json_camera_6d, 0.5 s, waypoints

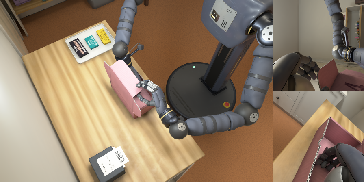R -7 -25 1255, 1 49 87, 52 74 -42, 50, tips 16 13 124, 21 76 125, 4 79 125, -13 79 122, -28 82 109. L 15 4 1015, -88 -21 43, -17 98 14, 33, tips 22 -29 122, 18 -83 125, 4 -71 123, -12 -75 122, -28 -78 110. Base. Camera 1891, -1 -47 -88
{"right": {"position": [-0.007, -0.025, 1.255], "rotation": [0.854, -0.458, 0.245, 0.519, 0.744, -0.420], "gripper": 0.050, "thumb": [0.016, 0.013, 0.124], "index": [0.021, 0.076, 0.125], "middle": [0.004, 0.079, 0.125], "ring": [-0.013, 0.079, 0.122], "little": [-0.028, 0.082, 0.109]}, "left": {"position": [0.015, 0.004, 1.015], "rotation": [0.448, -0.047, 0.893, -0.170, 0.976, 0.137], "gripper": 0.033, "thumb": [0.022, -0.029, 0.122], "index": [0.018, -0.083, 0.125], "middle": [0.004, -0.071, 0.123], "ring": [-0.012, -0.075, 0.122], "little": [-0.028, -0.078, 0.110]}, "base": [0.000, 0.000, 0.000]}

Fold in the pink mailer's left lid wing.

{"right": {"position": [-0.007, -0.018, 1.274], "rotation": [0.851, -0.466, 0.240, 0.524, 0.736, -0.429], "gripper": 0.048, "thumb": [0.015, 0.016, 0.124], "index": [0.021, 0.079, 0.125], "middle": [0.004, 0.078, 0.125], "ring": [-0.013, 0.080, 0.122], "little": [-0.028, 0.082, 0.109]}, "left": {"position": [0.039, 0.029, 0.978], "rotation": [0.616, -0.474, 0.629, 0.021, 0.808, 0.589], "gripper": 0.042, "thumb": [0.016, -0.019, 0.124], "index": [0.021, -0.076, 0.125], "middle": [0.004, -0.075, 0.125], "ring": [-0.012, -0.076, 0.121], "little": [-0.027, -0.078, 0.109]}, "base": [0.000, 0.000, 0.001]}
